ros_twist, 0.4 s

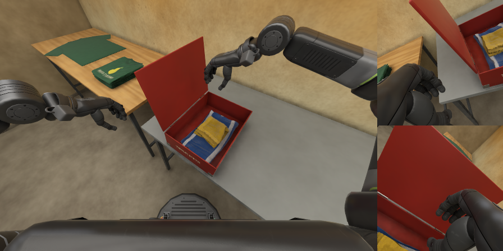R 507 -100 307, 8 10 -99, 60 79 13, 41, tips 15 19 125, 21 75 125, 4 75 126, -12 75 122, -28 77 109. L 363 257 243, 1 -20 -98, -91 41 -9, 32, tips 15 -23 124, 21 -70 126, 4 -70 125, -13 -70 122, -28 -72 110. Base. Head 0 52. Camera 78 1 601, 60 0 -80, 0 -100 0

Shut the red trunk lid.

right_twist: {linear: {x: 0.050, y: 0.046, z: 0.129}, angular: {x: 0.07, y: -0.05, z: 0.00}}
right_gripper: {position: 0.042}
right_thumb: {thumb_x: 0.000, thumb_y: 0.000, thumb_z: 0.000}
right_index: {index_x: 0.000, index_y: 0.000, index_z: 0.000}
right_middle: {middle_x: 0.000, middle_y: 0.000, middle_z: 0.000}
right_ring: {ring_x: 0.000, ring_y: 0.000, ring_z: 0.000}
right_little: {little_x: 0.000, little_y: 0.000, little_z: 0.000}
left_twist: {linear: {x: 0.000, y: 0.001, z: 0.000}, angular: {x: 0.00, y: 0.00, z: 0.00}}
left_gripper: {position: 0.032}
left_thumb: {thumb_x: 0.000, thumb_y: 0.000, thumb_z: 0.000}
left_index: {index_x: 0.000, index_y: 0.000, index_z: 0.000}
left_middle: {middle_x: 0.000, middle_y: 0.000, middle_z: 0.000}
left_ring: {ring_x: 0.000, ring_y: 0.000, ring_z: 0.000}
left_little: {little_x: 0.000, little_y: 0.000, little_z: 0.000}
cmd_vel: {linear: {x: 0.000, y: 0.000}, angular: {z: 0.000}}
head: {pan: 0.00, tilt: 0.00}
